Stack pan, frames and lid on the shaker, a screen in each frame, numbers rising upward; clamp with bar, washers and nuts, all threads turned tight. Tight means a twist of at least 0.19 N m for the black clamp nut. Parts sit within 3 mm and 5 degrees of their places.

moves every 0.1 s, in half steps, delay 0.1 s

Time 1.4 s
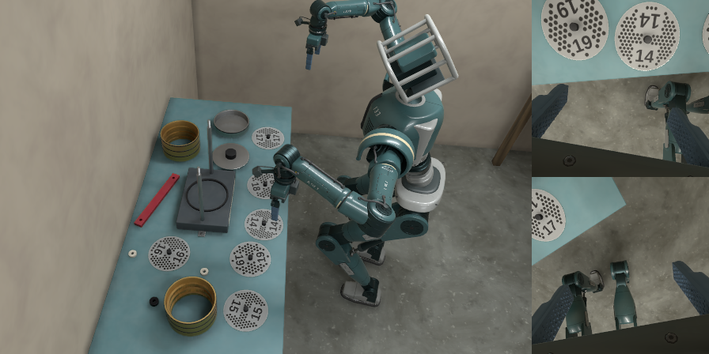C547 R556763658500600500536500593110e624720690 L524787489501600501535499594110e586748449

hold
R500494500 L500494500
R500482500e500482500 L500482500e500482500
R500464500e500464500 L500466500e500464500
R500452500e500454500 L500452500e498456500
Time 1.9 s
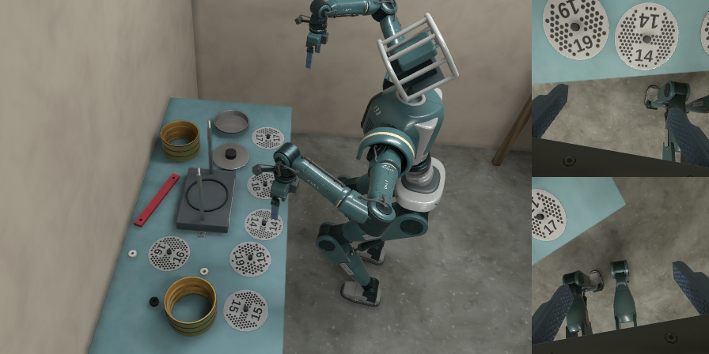C547 R556760658500600500536500593110e624718690 L524784489501600501535499594110e586747449

R500448500e500454498 L500446500e496460501
R500452500e500456498 L500452500e498460500
R500458500e500458500 L500458500e500458500
R500464500e500460502 L500464500e502456500
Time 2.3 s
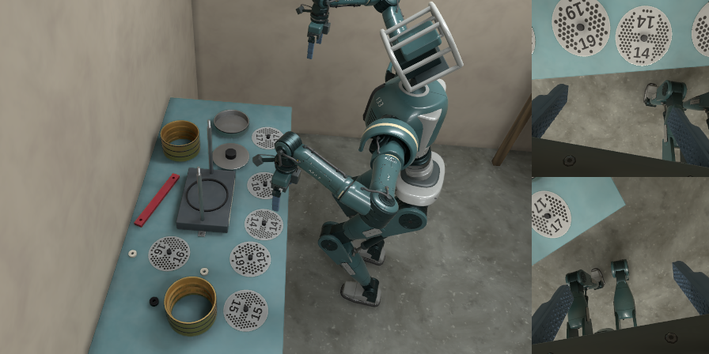C547 R556750659500600500536500593110e624709690 L524774489501600501536499593110e585738449

R500476500e501466504 L500476500e504456499
L500490500
hold
hold
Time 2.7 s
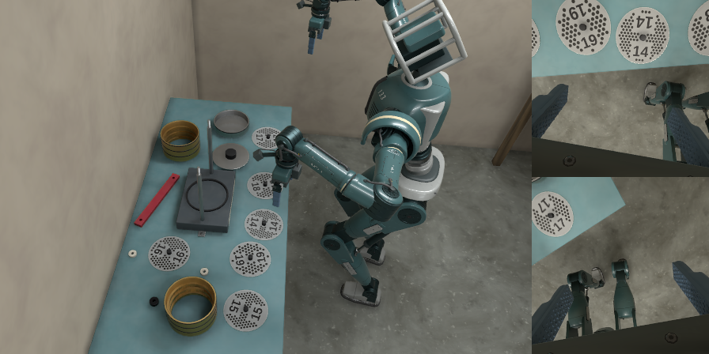C547 R556746659500600500536500593110e624702690 L524770489501600501535499594110e586730449

hold
hold
hold
B502503502
B504507504
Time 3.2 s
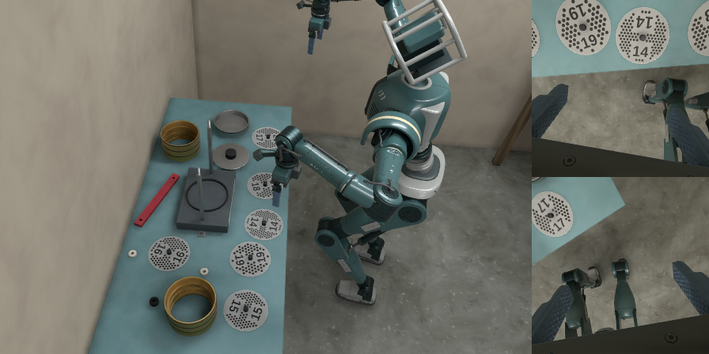C547 R556746658500600499536500593110e623702690 L524770489501600501535499594110e586730449

B506511506
B508515508
B510519510
B512522512
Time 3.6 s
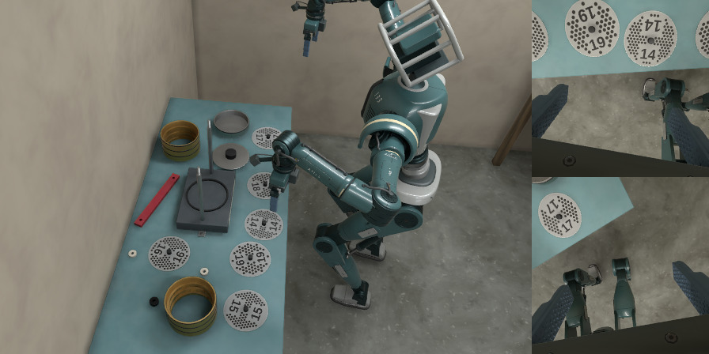C547 R550746653500600499534500594110e618702687 L521770483501600501534499594110e584730445

B514525514
B516528515
B517531517
B518534518
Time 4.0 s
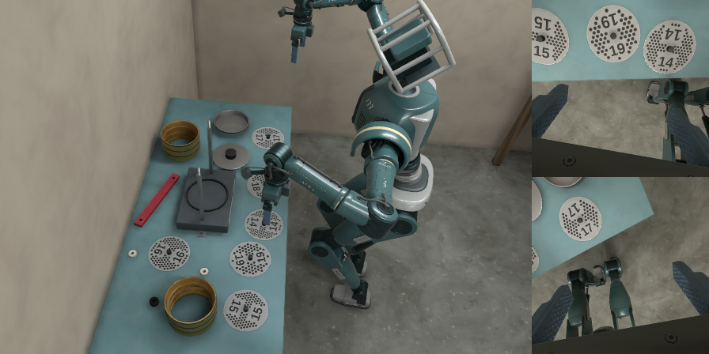C547 R537746641500600500530500595110e604702678 L515770470501600501530499596110e580730435

B520536519
B521537520
B521538521
B521539522
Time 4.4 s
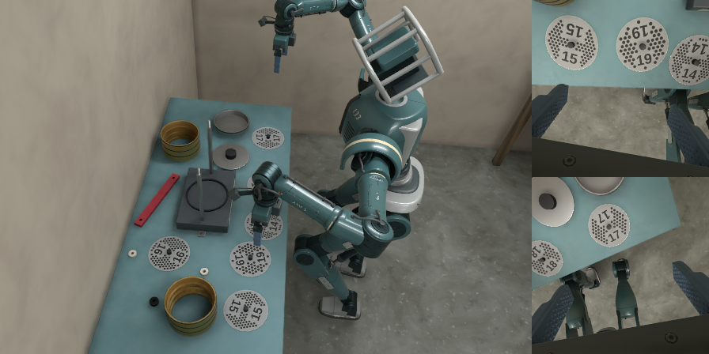C547 R517746621500600500523500597110e580702661 L507770449501600501523499597110e574730417

B521540522
B521540522
B521539521
B521538521
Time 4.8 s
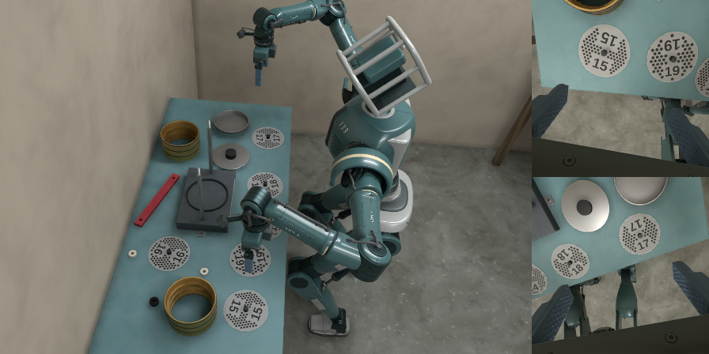C547 R500746600500600500517500599110e560702644 L501770427501600501517499599110e570730400

B521537520
B520536519
B518533518
B516531517
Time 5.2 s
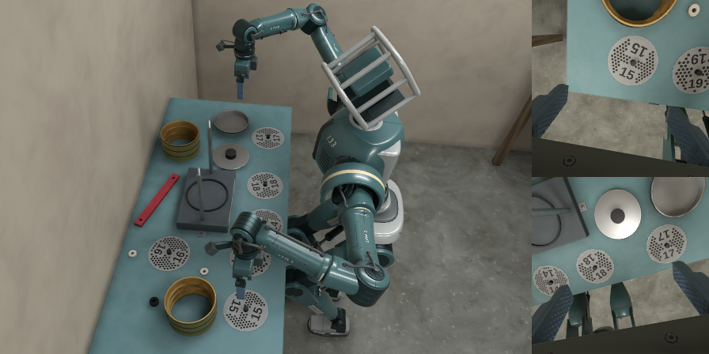C547 R486746580500600500511500599110e543702628 L496770408501600501511499599110e567730385

B515528516
B514525514
B512522512
B510518510
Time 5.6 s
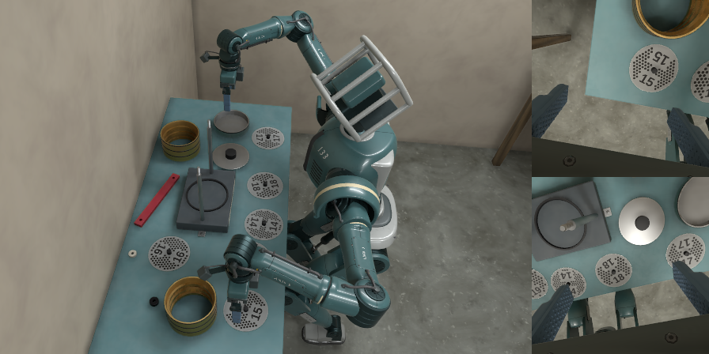C547 R476746566500600500507500600110e532702615 L494770394501600501507499600110e565730374

B508514508
B506510506
B504507503
hold
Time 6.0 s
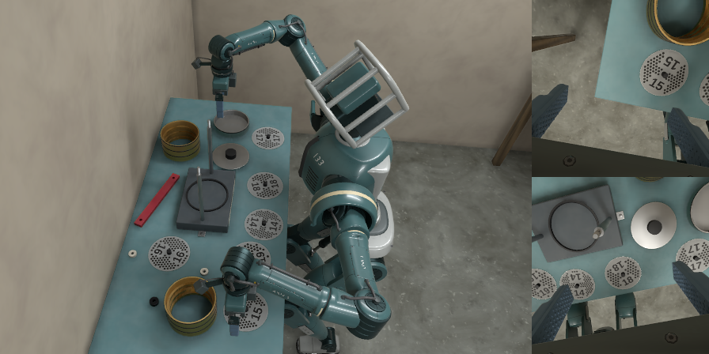C547 R472746559500600500505500600110e527702610 L493770388500600501505499600110e565730369

hold
hold
hold
hold
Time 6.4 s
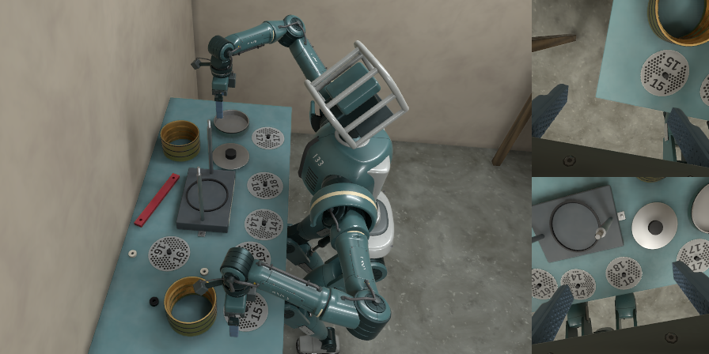C547 R472746559500600500505500600110e527702610 L493770388500600501505499600110e564730369

hold
L498502500500498500500
L494508503500490500500
L489518506502480500500e489522495
L483526508502470500500e479534495
L478534513502462498500e471536496
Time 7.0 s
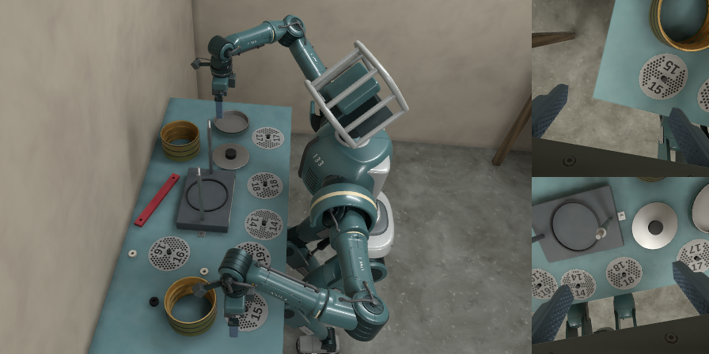C547 R472746559500600500505500600110e527702610 L491772389500600502495498600110e562734368

L474540520502454498500e465540497
L469544524502448498500
L464544529500446500500
L462544533500446498500
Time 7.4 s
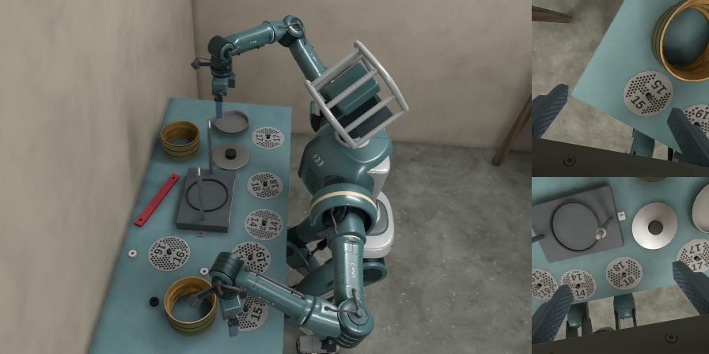C547 R472746559500600500505500600110e527702610 L487779393501600503466498594110e556741368

L463542539498446500500e449544509
L465538541498450500500e457534510
L467530541498454500500e457528512
L473524536498460500500
